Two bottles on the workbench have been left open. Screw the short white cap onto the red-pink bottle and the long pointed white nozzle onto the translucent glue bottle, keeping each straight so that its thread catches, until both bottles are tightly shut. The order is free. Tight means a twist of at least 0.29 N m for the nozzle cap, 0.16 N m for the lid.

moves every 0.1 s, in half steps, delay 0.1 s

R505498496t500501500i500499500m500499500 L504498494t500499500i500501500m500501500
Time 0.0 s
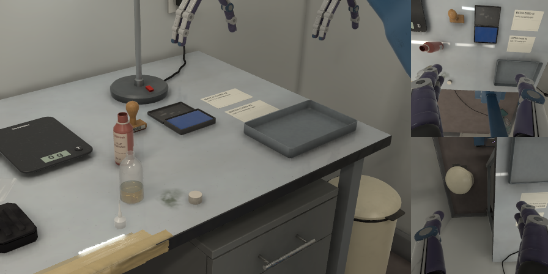C528 R587617625500600500422500438126t500425646i512574647m488574647e638531561 L499599555500600500578500562126t500575645i512426647m488426647e552527489

R494504487495504503500t500512500i500488500m500488500 L497498493501498502500t500488500i500512500m500512500
R479520470485510507500 L489506485i500512500m500512500
R462538447475520512500t500511499i500489499m500489499 L477514478503494501500t500489500i500511500m500511500
R450548426465528516500t500507499i500490499m500490499 L464520470503492503500t500493499i500511499m500511499
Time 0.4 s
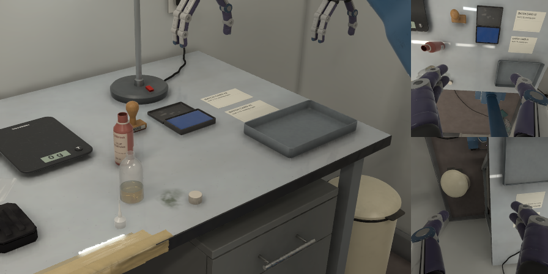C528 R584620621497600493419494442109t500436646i512562647m488562647e637533562 L497600554499600500578500563110t500564646i512437647m488437647e551527488

R440550413458534519500t500506500i500489500m500489500 L457522465503490503500t500494500i500511500m500511500
R439546411456536518500t500506500i500488500m500488500 L457520465504490505500t500494500i500511500m500511500
R439540416455536516500t500506500i500488500m500488500 L457520465504488505500t500494500i500512500m500512500
R440532422455536516500t500507500i500495500m500495500 L458520466503488503500t500493500i500510500m500510500
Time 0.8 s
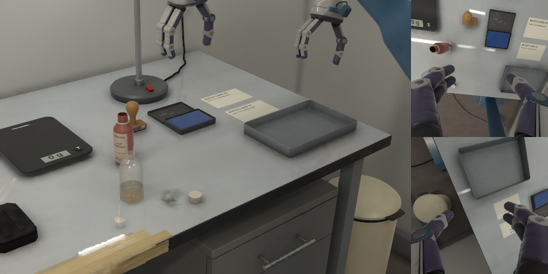C528 R571630604481593467410471469089t500443646i512550647m488550647e633539563 L488605548498600503573500569091t500557646i512449647m488449647e546528484

R439526425455538516500t500508500i500495500m500495500 L457522465502490504500t500492500i500505500m500505500
R441522428454538515500t500509500i500496500m500496500 L457522465503490505500t500491500i500503500m500503500
R442516436453538513500t500502500i500499500m500499500 L457522465503490505500t500494500i500501500m500501500
R442512441452538511500t500504500i500493500m500493500 L457522465503490505500t500497500i500507500m500507500
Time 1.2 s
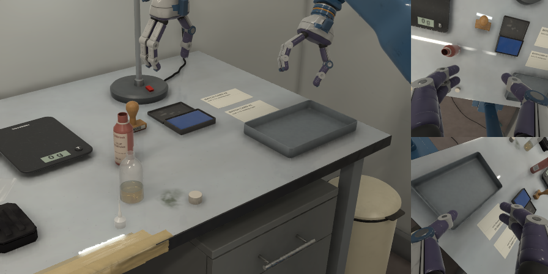C528 R557636589462576448409458505073t500453646i512543647m488543647e628546564 L478610542495600505567500574074t500548646i512457647m488457647e540530480

R443510449452538511500i500499500m500499500 L457520465503490505500t500498500i500501500m500501500
R446508454452538511500t500504500i500499500m500499500 L459520464502490504500t500501500i500501500m500501500
R449506460451540509500t500503500i500498500m500498500 L459522464503488503500t500491499i500505499m500505499
R452504467452538507500i500501500m500501500 L459524464503488505500t500497500i500499500m500499500
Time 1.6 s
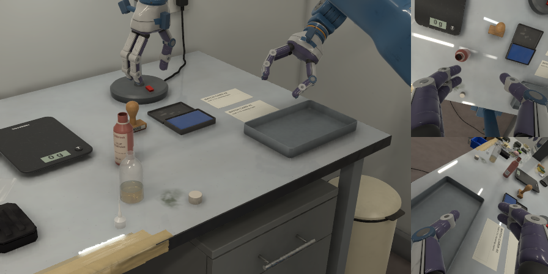C528 R545638580442554439419461543068t500456646i512541647m488541647e625554565 L468614536492600506562500579070t500546646i512459647m488459647e534534476

R453504475451538507500 L462528465503490505500i500498500m500498500
R458502484452538507500 L465532468503490505500t500502500
R461504492452540507500 L472540473502490504500
R465506496452540507500 L481546478502492504500
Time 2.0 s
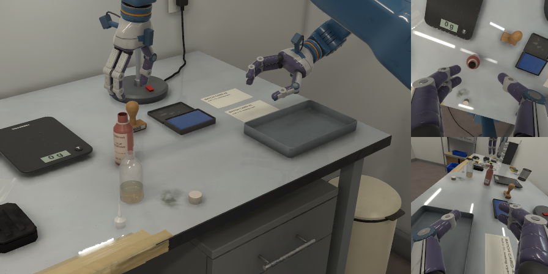C528 R534639576424531443436479574067t500457646i512542647m488542647e622562564 L459621530489599508556500583067t500543646i512459647m488459647e529538473

R473508499459534506500 L490544483
R483506501471524504500 L499532487
R493502499484514503500 L503516492
hold
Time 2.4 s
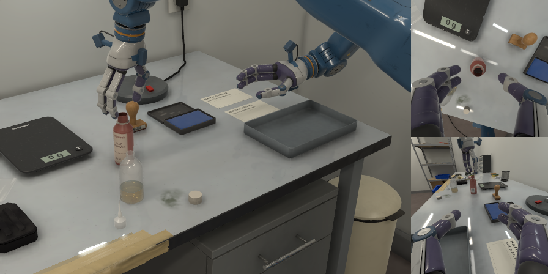C528 R528640577412515455454499589068t500457646i512542647m488542647e619568564 L456630528488599508554500584068t500543645i512458647m488458647e527542473

L506498493
hold
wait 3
L506496493
R504494494
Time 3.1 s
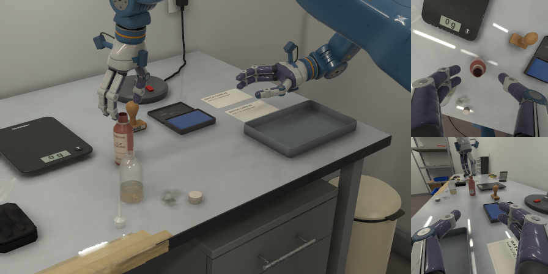C528 R528640577412514456455500589068t500457646i512542647m488542647e619569564 L457630528488599508554500584068t500543645i512458647m488458647e527543473

hold
L505498491
hold
L503500492
L503508492
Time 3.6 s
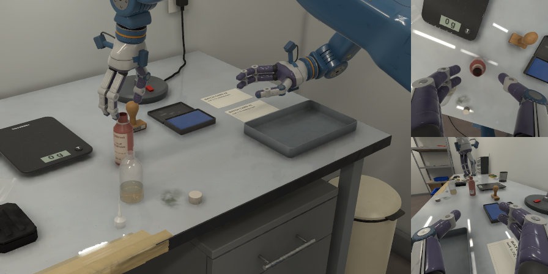C528 R528640577412514456455500589068t500457646i512542647m488542647e619568563 L457630528488599508554500584068t500543645i512458647m488458647e527542473

L502518490
L502532490
L501540493
L501544493
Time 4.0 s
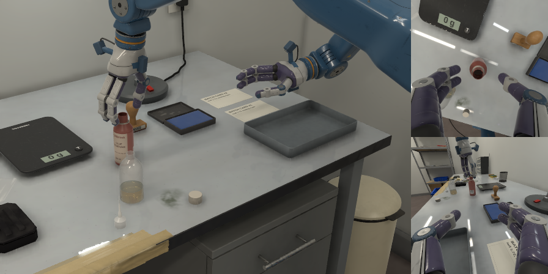C528 R528640577412514456455500589068t500457646i512542647m488542647e619568563 L457633528488599508554500584068t500543645i512458647m488458647e526544474

L501542493
L501532493
L504518494
L506506493
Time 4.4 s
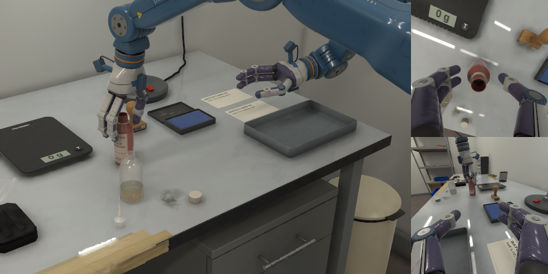C528 R528640577412514456455500589068t500457646i512542647m488542647e619568563 L456643528488599508554500584068t500543645i512458647m488458646e524550476

hold
hold
Lt500499500i500501500m500501500
Lt500495500i500505500m500505500
hold
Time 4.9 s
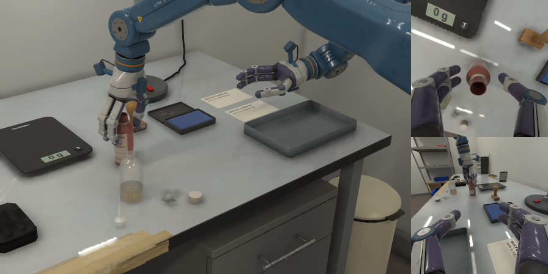C528 R528640577412514456455500589068t500457646i512542647m488542647e619568563 L456644528488599508554500584067t500543645i512459647m488459647e524550476

Lt500495500i500505500m500505500
Lt500495500i500505500m500505500
Lt500495500i500505500m500505500
Lt500495500i500505500m500505500
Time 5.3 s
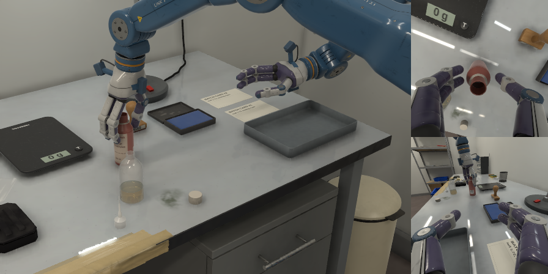C528 R528640577412514456455500589068t500457646i512542647m488542647e619568563 L456644528488599508554500584055t500537645i512465647m488465647e524550476

Lt500495500i500505500m500505500
Lt500495500i500505500m500505500
Lt500495500i500505500m500505500
Lt500495500i500505500m500505500
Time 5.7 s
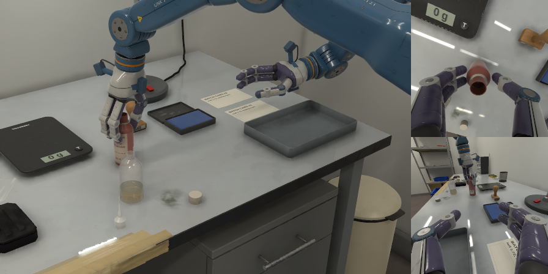C528 R528640577412514456455500589068t500457646i512542647m488542647e619568563 L456644528488599508554500584044t500531645i512470647m488470647e524550476

Lt500495500i500505500m500505500
Lt500495500i500505500m500505500
Lt500499500i500501500m500501500
Lt500493498i500505499m500505499
